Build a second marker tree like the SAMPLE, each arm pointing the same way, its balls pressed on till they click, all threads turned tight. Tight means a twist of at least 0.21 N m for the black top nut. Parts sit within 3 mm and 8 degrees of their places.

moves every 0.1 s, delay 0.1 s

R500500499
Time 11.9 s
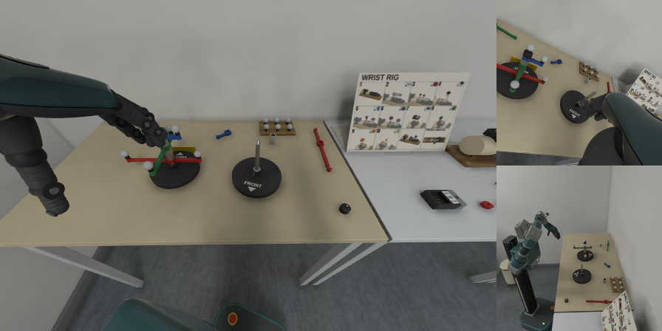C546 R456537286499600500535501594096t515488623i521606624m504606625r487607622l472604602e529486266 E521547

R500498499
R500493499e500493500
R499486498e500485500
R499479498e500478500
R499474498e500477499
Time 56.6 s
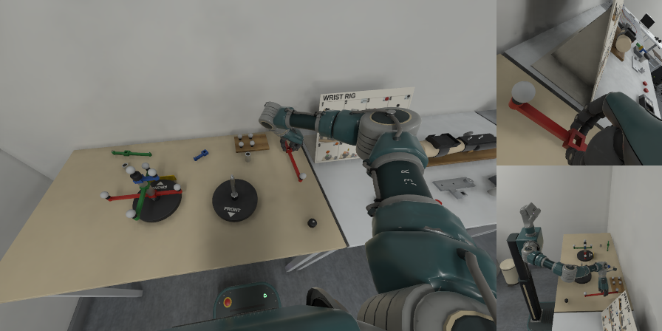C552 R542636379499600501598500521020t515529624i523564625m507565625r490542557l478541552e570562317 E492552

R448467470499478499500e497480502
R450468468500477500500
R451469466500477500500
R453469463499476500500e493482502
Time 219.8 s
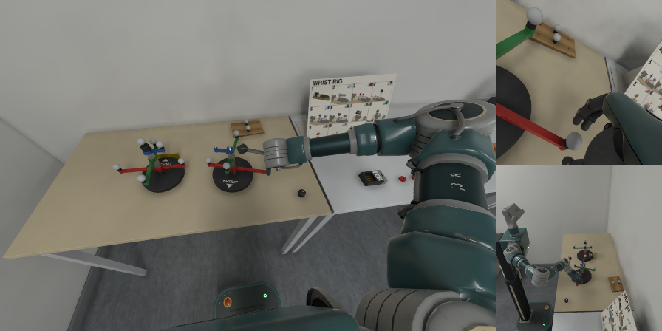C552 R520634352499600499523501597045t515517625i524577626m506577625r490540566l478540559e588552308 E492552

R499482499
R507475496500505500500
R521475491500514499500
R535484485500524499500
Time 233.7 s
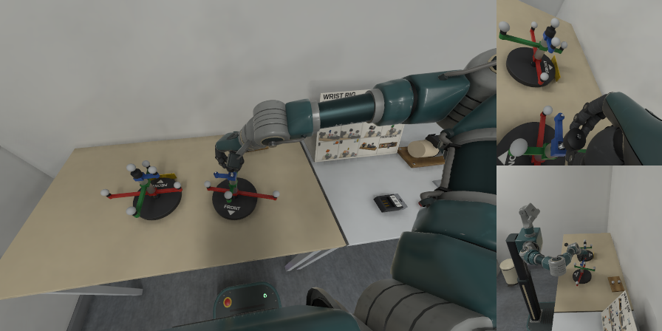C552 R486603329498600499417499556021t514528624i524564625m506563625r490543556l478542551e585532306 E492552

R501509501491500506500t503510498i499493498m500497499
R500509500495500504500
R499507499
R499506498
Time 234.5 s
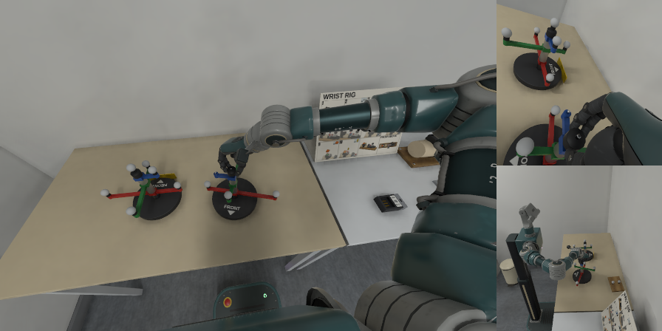C552 R486608330491599488417499556021t516527624i525564625m506563625r490543556l478542551e588538306 E492552

hold
R499501498
R499503498
R499505498
R498505498
R498504498e498499501
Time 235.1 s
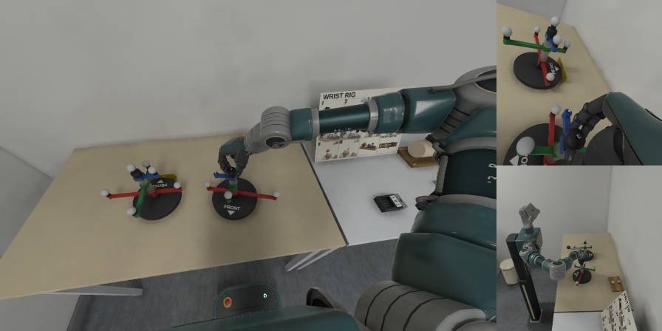C552 R486609329491599488417499556021t516527624i525564625m506563625r490543556l478542551e588538306 E492552

R499505498t501512497i498492498
R499499499t501514496i498492497
hold
Rt501513497i498491497
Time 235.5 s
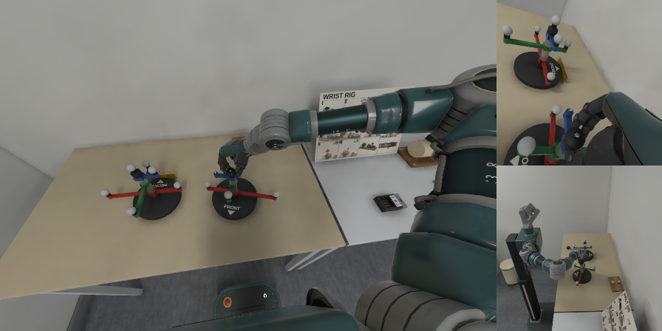C552 R486610329491599488417499556021t515527624i524564625m506562624r490543556l478542551e587538307 E492552

Rm500496499
hold
hold
R500494498t502510498i499492498m500498500
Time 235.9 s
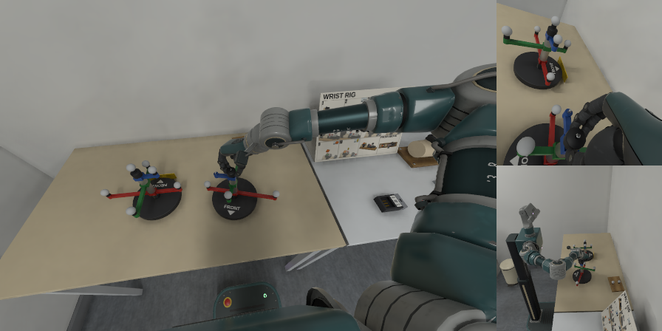C552 R486610329491599488417499556021t515528624i524564625m506563625r490543556l478542551e587538306 E492552

R500488498
R500483498m500497499
R499483498
R499486498
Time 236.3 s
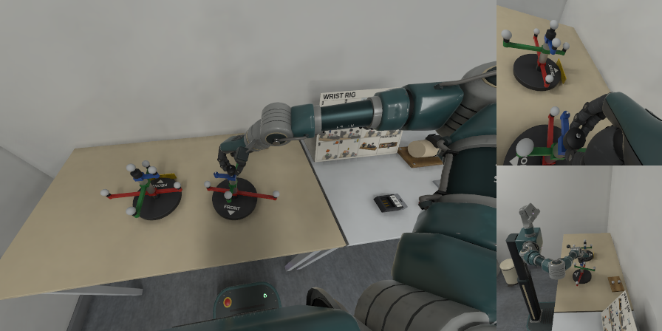C552 R486606329491599488417499556021t515528624i525564625m506563625r490543556l478542551e588536305 E492552

R499490499
hold
hold
hold
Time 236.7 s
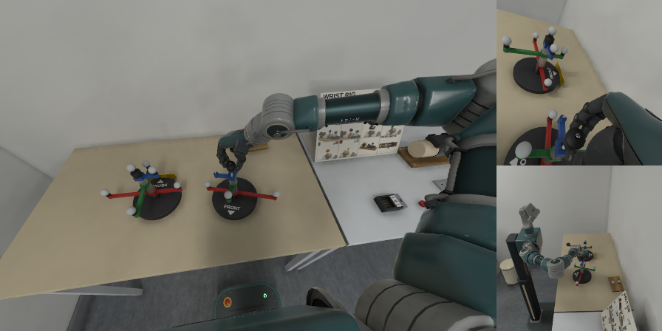C552 R486602329491599488417499556021t515527624i525564625m506563625r490543556l478542551e589534304 E492552

R498503499499500501500
R498507500497500502500
R499511501494500502500
R500512502493500502500
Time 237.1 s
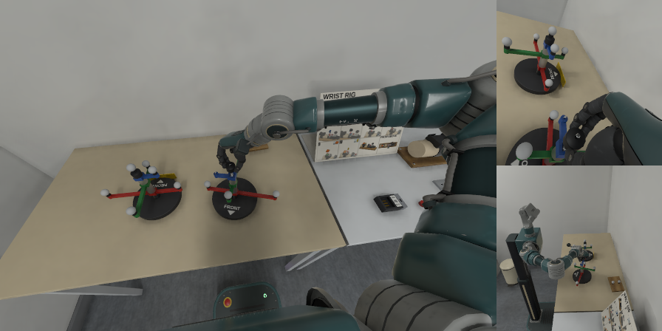C552 R486604330489598485417499556021t515527624i525564625m506563625r490543556l478542551e589535305 E492552

R499512501
R499510500
R499507498
R499505498
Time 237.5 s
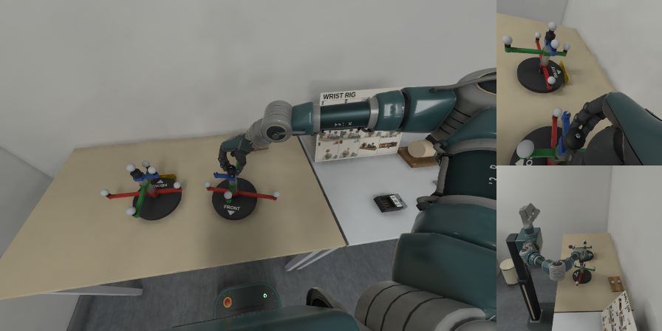C552 R486608330488597480417501556021t515527624i525564625m506563625r490543556l478542551e588539306 E492552

hold
hold
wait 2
R499501498
R499502498
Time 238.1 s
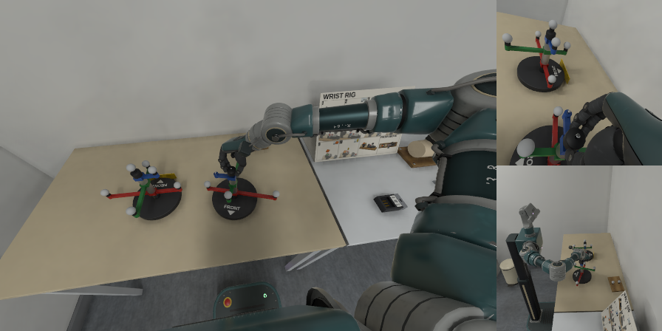C552 R486609330488597480417501556021t515527624i525564625m506563625r490543556l478542551e588539306 E492552

R499504498
R499504499
R499505499
R499506499t501511497i498491497
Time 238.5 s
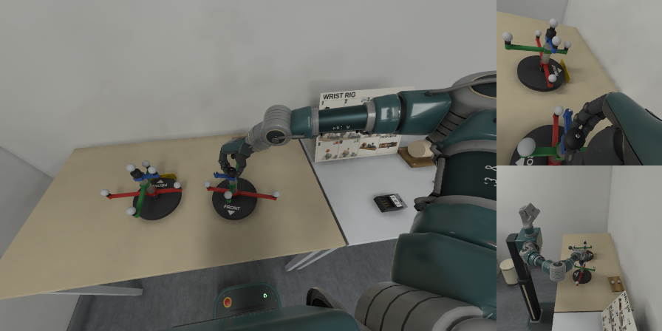C552 R486610330487597481417500556021t516527624i525564625m506562625r490543556l478542551e588540306 E492552

R499499499t501514496i498490497m500497499
hold
Ri498490497
hold
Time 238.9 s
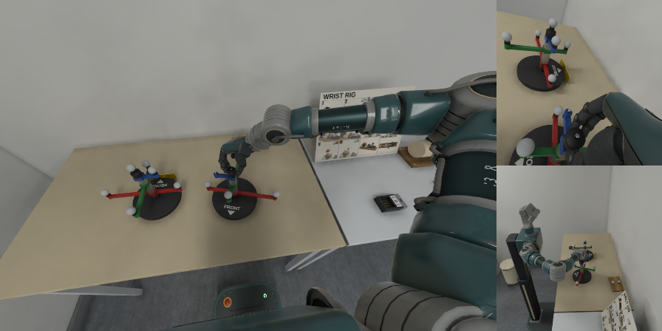C552 R486610330488597480417501556021t515528624i525564625m506563625r490543556l478542551e588540306 E492552

hold
R499500498
R499498498t501510498i498491498m501498499
R500492498
R500486498499500501500
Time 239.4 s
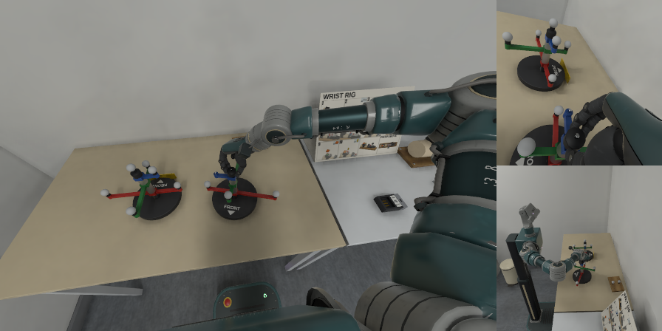C552 R486610330488597480417501556021t515528624i524564625m506563625r490543556l478542551e588540306 E492552

R500483498i498492497
R499484499
R499487499
R499492499
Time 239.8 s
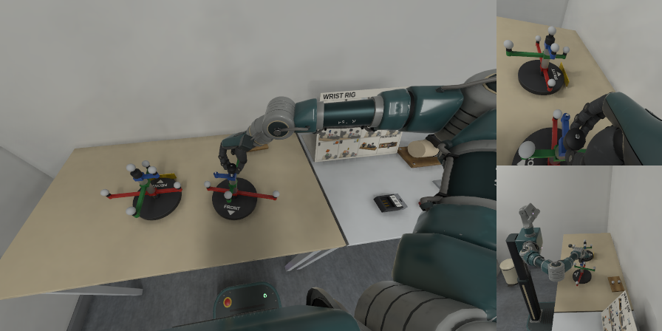C552 R486604330487597480417500556021t514527624i523564625m506563625r490543556l478542551e590538305 E492552

hold
hold
hold
R498503499499500499500
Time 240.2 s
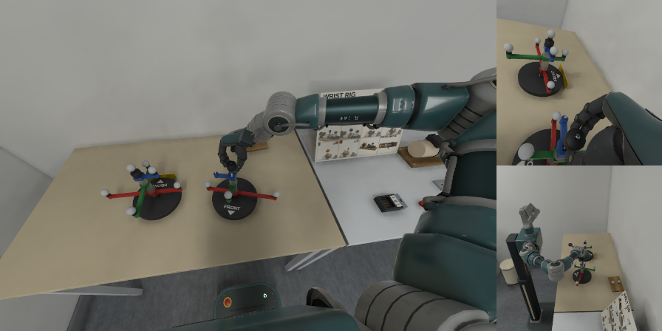C552 R487602330487597479417500556021t514527624i523564625m506563625r490543556l478542551e590538304 E492552

R497507500498500499500
R496511501496500498500
R497513501495500498500
R498512500
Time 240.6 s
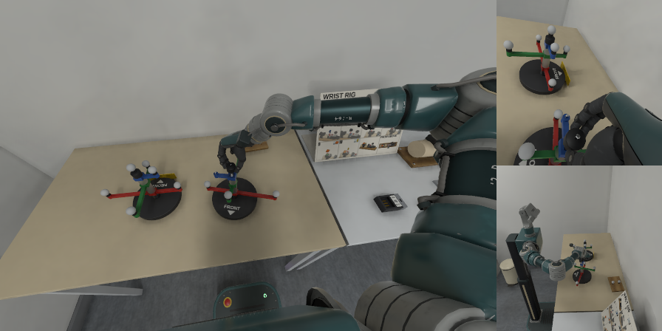C552 R486605330488596476417504556021t514527624i523564625m506563625r490543556l478542551e588539306 E492552

R499510499t503511497i499492498
R499507499
R499505499e498499501
Re500498500
